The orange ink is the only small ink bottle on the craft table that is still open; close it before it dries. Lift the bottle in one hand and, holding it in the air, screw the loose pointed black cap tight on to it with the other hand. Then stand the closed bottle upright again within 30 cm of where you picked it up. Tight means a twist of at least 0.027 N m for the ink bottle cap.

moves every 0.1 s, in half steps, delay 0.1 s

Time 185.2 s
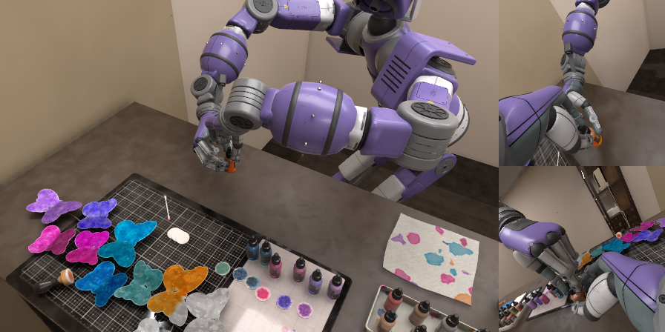C543 R489639407567539437431500427018t515530624i524562625m506564625r490543556e507592514 L490632406499600502551502414009t518469624i515435625m507455563r490457556e572592370

Li500495500m500502506r500501505
Lt498505500i500497500m500500506r500501505
L500498500m500502507r500501505
Lm500500502r500501505
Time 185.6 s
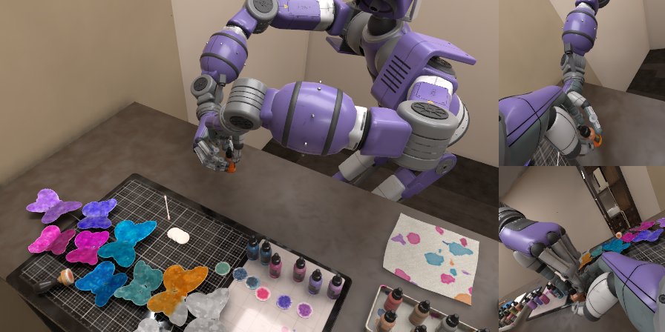C543 R489639407567539437431500427018t515530624i524562625m506564625r490543556e507592514 L490632406499600502551502414019t516477624i515430625m507456570r490459562e572592370

L500496500m500500502
L500490500m500500502
L500480500
R495500494500506500500 L506460498
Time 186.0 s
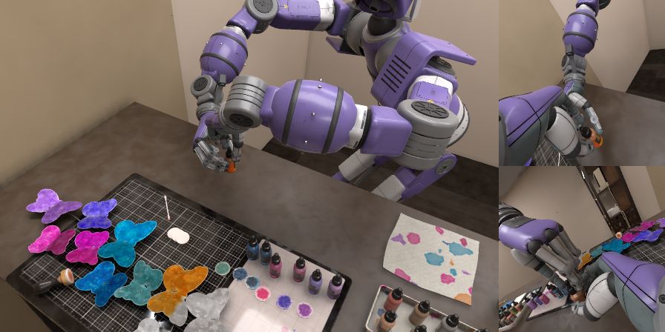C543 R489639407567539437431500427018t515530624i524562625m506564625r490543556e507592514 L490629406499600502551502414019t515477624i515430625m507456573r490459566e571591371

R489500483500512500500 L512442493m500500502
R477500465500520500500 L529440482
R464500445498526501500 L546454474
R459504435498530501500 L556470468
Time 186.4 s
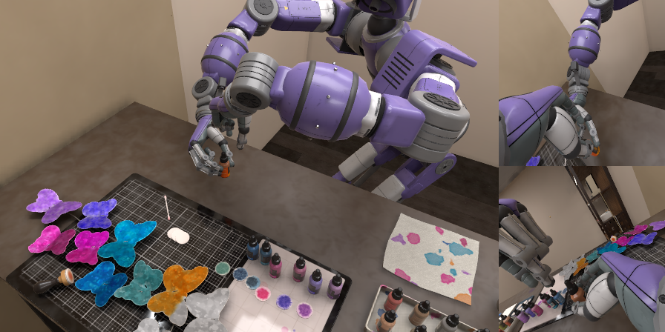C543 R484639400558538428422500437018t515530624i524562625m506564625r490543556e508595510 L496618403499600502551502414019t515477624i515430625m507456574r490459566e576587369

R458510434498532501500e510546454 L561482464
R459526438498532501500e513564459 L564488462
R462542446497534500500 L564488462
R475550459497534500500 L556490468
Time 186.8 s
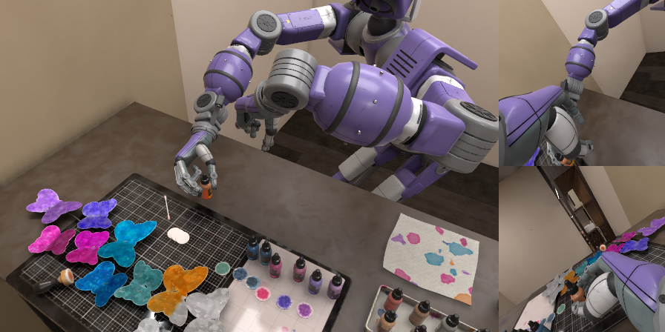C543 R475644386540538416410499456018t515530624i524562625m506564625r490543556e511607500 L510614395499600502551503414019t515477624i515430625m507456575r490459566e589589365

R486554473498532501500 L550492473
R492548486500526500500 L538494480
R492542493500520500500e519580498 L523496487
R495530497500512500500e518560496 L511498494
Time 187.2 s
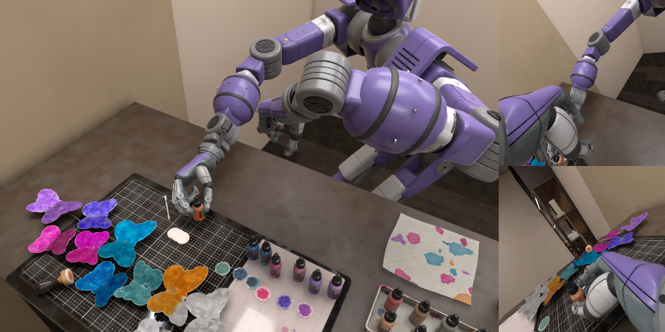C543 R472653382525538411404499473018t515530624i524562625m506564625r490543556e513620498 L518613391499600502551503414019t515477624i515430625m507456575r490459566e595591364

R496518498 L503500498
R499508498497502500500
hold
hold
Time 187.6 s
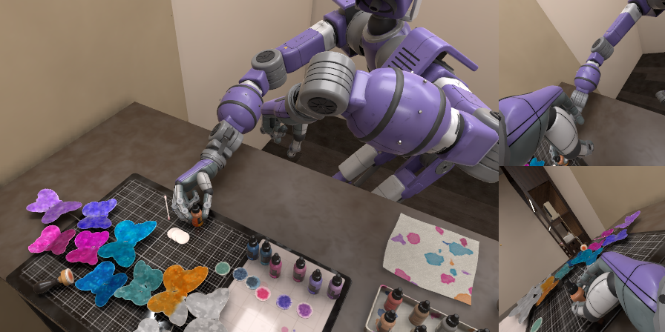C543 R471657382521537409403499477018t516530624i524563625m506564625r490543556e516629498 L519613390499600502551503414019t515477624i515430625m507456575r490459566e596591363

hold
Rt501517495i499493498m500493498
Rt500503500i500499500m500499500
Rt500499500i500501500m500501500
Rt500499500i500501500m500501500
Rt500499499i500502499m500502499
Rt500498500i500502500m500502500
Rt499493500i500507500m500507500r500499503
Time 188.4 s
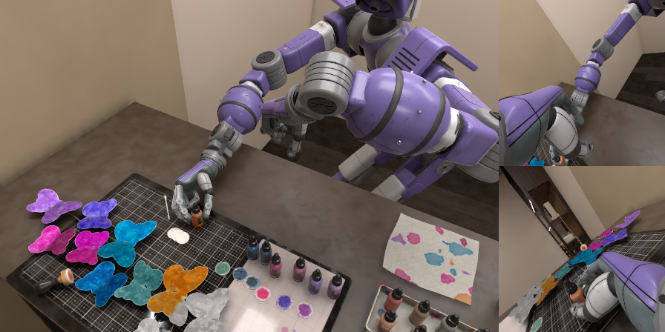C543 R471657382521537409403499477023t516528624i524565625m506566625r490543556e516629498 L519613390499600502551502414019t515477624i515430625m507456575r490459566e596591363

Rt499489500i500510500m500510500r500499505
Rr500499505
Rt500495500r500499505
Rr500499505
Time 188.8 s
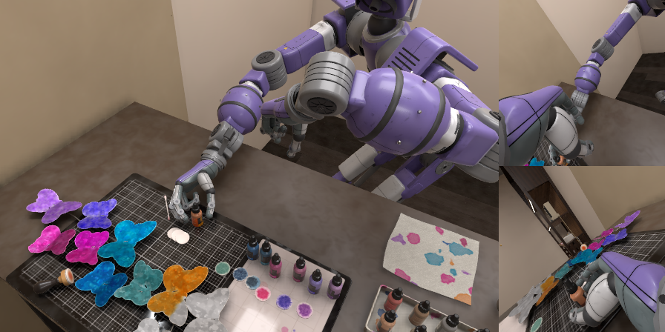C543 R471657382521537409403499477043t515518624i524575625m506576625r490542561e516629498 L519613390499600502551502414019t515477624i515430625m507456575r490459566e596591363

Rr500498504
R500496503t500499500i499502500m500501500
R497486512
R493472526i500501500
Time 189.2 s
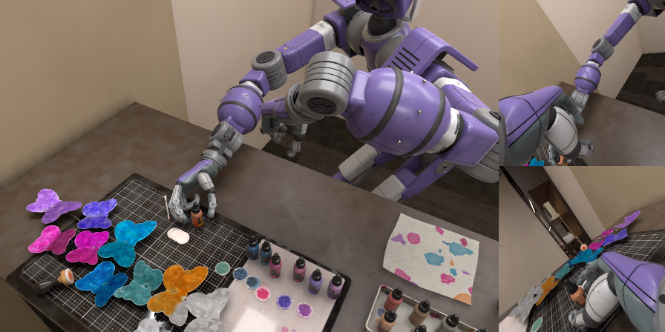C543 R472657382521537409403499477045t515517625i524576625m506577625r490540565e516629498 L518613390499600502551502414019t515477624i515430625m507456575r490459566e596591363

R489448541
R487430548
R489418547
R493426536
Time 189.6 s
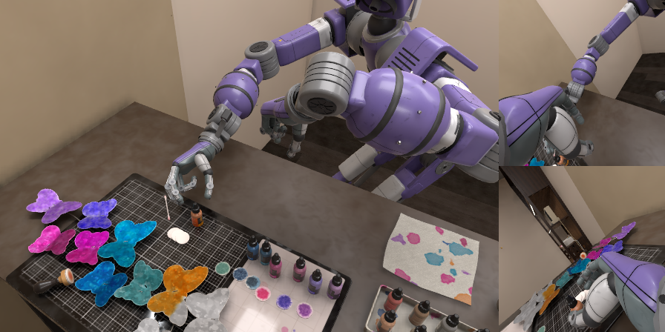C543 R469644391521537409403499477046t515516624i524577625m506577625r490540566e508621511 L518613390499600502551503414019t515477624i515430625m507456575r490459566e596591363

R496446524
R497468512
R498488504
hold
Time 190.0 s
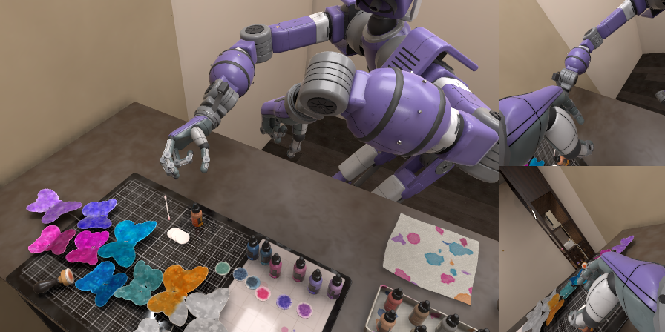C543 R468634395521537409403499477046t515516624i524577625m506577625r490540566e506616515 L518613390499600502551503414019t515477624i515430625m507456575r490459566e596591363

R500500500
hold
hold
hold
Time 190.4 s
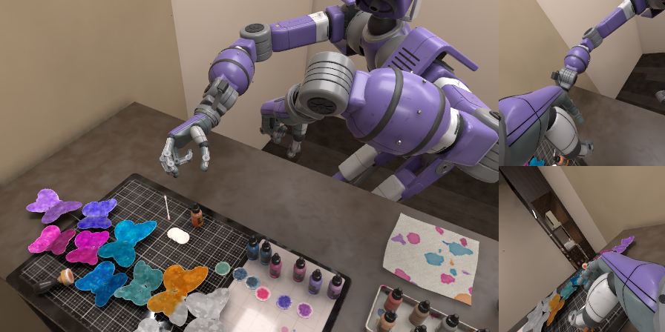C543 R468634395521537409403499477046t515516624i524577625m506577625r490540566e506615515 L518613390499600502551502414019t515477624i515430625m507456575r490459566e596591363

hold
hold
hold
hold
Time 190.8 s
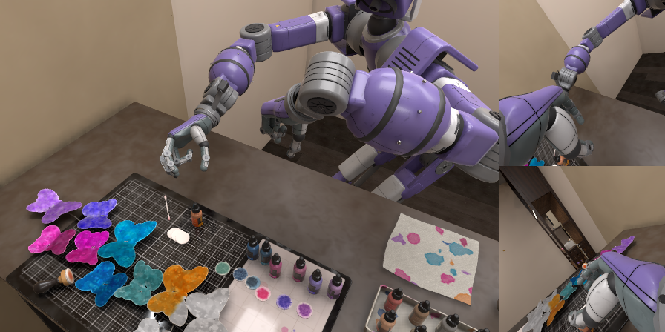C543 R468634395521537409403499477046t515516624i524577625m506577625r490540566e506615515 L518613390499600502551502414019t515477624i515430625m507456575r490459566e596591363

done
